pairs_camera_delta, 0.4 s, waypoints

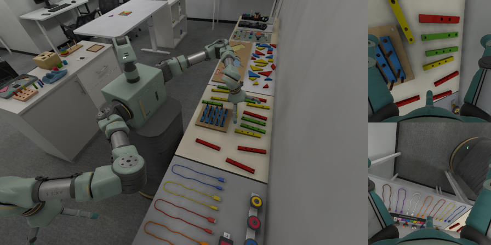R -410 331 593, 5 65 75, 49 -67 55, 142, tips 0 -108 127, 96 55 129, -96 55 129. L 330 -78 997, 43 59 68, 90 -29 -31, 142, tips 0 101 134, 88 -51 134, -88 -51 134. Base. Camera 838, -5 -66 -75

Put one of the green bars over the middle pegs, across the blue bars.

R: position x=+0 y=+0 z=+0 rotation rx=+0.1 ry=+0.0 rz=+0.0 thumb thumb_x=+0 thumb_y=-1 thumb_z=-1 index index_x=+0 index_y=+0 index_z=+0 middle middle_x=+0 middle_y=+0 middle_z=+0 | L: position x=+43 y=+7 z=-11 rotation rx=-0.2 ry=-15.3 rz=-22.9 thumb thumb_x=+0 thumb_y=+0 thumb_z=+0 index index_x=+0 index_y=+0 index_z=-1 middle middle_x=+0 middle_y=+0 middle_z=+0 | base forward=+0 left=+0 turn_left=+0.0
